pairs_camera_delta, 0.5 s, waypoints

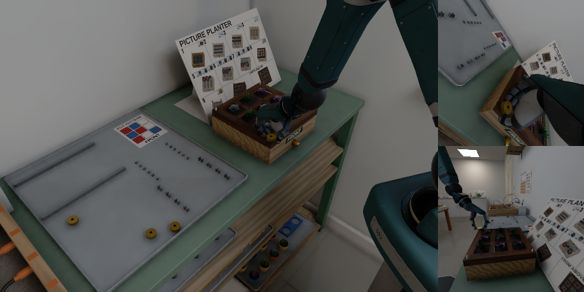R 151 -29 997, 18 64 75, -69 -46 56, 30, tips 15 24 124, 24 69 125, 6 69 125. Base. Camera 730, -1 -76 -65

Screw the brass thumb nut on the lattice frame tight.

position x=+0 y=+0 z=+0 rotation rx=-0.1 ry=+0.0 rz=+0.1 grip=-9 thumb thumb_x=+0 thumb_y=+8 thumb_z=+0 index index_x=+0 index_y=-2 index_z=+0 middle middle_x=+0 middle_y=-2 middle_z=+0 | base forward=+0 left=+0 turn_left=+0.0
